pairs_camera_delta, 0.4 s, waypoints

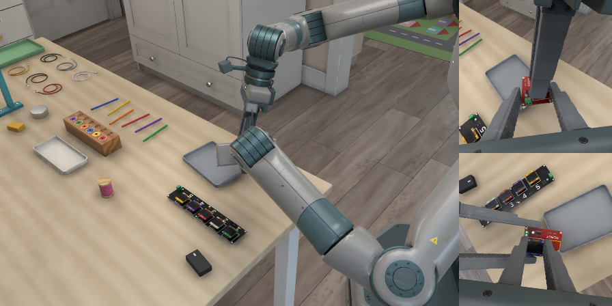R 31 -13 1142, -20 90 40, -10 -42 90, 26. L 27 7 1139, -7 5 100, 99 -9 7, 49. Camera 1581, -4 -78 -62

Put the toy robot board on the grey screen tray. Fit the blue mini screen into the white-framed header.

R: position x=+0 y=+8 z=+3 rotation rx=-0.1 ry=+0.0 rz=+0.1 grip=-10 | L: position x=+0 y=-1 z=-1 rotation rx=+0.4 ry=+0.1 rz=-0.2 grip=-10
